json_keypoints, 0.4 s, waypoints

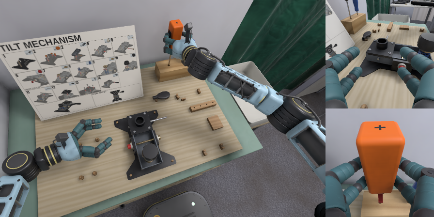R 749 -93 234, 94 -2 -34, -1 -100 1, 35, tips 19 -25 129, 19 26 131, -19 26 131, -19 -25 130. L 492 247 125, 24 -94 -22, -97 -25 -1, 59, tips 19 38 131, 19 -38 131, -19 -37 132, -19 38 131. Base. Camera 253 182 692, 42 -25 -87, -33 -94 11
{"right": {"points": [635.7, -91.1, 274.8, 748.9, -65.4, 233.7, 748.2, -120.6, 234.5], "thumb": [18.7, -25.3, 129.5], "index": [18.6, 26.1, 130.6], "middle": [-18.6, 26.4, 130.7], "ring": [-18.6, -25.1, 130.2]}, "left": {"points": [463.2, 360.5, 151.8, 453.9, 237.3, 125.0, 530.7, 256.9, 125.5], "thumb": [18.8, 37.5, 131.2], "index": [18.6, -38.0, 131.3], "middle": [-18.6, -37.4, 131.6], "ring": [-18.6, 38.1, 130.8]}, "base": [0.0, 0.0, 0.000]}

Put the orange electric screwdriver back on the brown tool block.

{"right": {"points": [635.1, -90.8, 263.3, 748.2, -72.6, 222.4, 747.8, -112.8, 222.9], "thumb": [18.6, -2.6, 121.7], "index": [17.6, -10.2, 112.5], "middle": [-19.6, -10.6, 111.7], "ring": [-19.6, 9.7, 114.3]}, "left": {"points": [462.8, 360.6, 151.8, 453.4, 237.4, 125.0, 530.5, 257.1, 125.6], "thumb": [18.8, 37.7, 131.2], "index": [18.6, -38.5, 131.2], "middle": [-18.6, -37.7, 131.6], "ring": [-18.6, 38.3, 131.6]}, "base": [0.0, -0.1, 0.000]}
